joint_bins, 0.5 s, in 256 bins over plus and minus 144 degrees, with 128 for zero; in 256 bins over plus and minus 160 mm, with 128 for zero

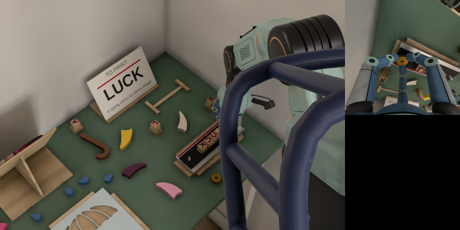R joints 24 37 102 5 35 -116, 447 -208 47, 0 0 -100, 3 100 0, 21, tips 0 -19 145, 16 8 145, -16 10 146. Torso joints 286. Camera -45 441 1152, 45 -39 -80, -65 -76 1

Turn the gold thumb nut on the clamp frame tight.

128 128 128 128 128 183 11 128 127 128 128 129 129 128 128 128 128
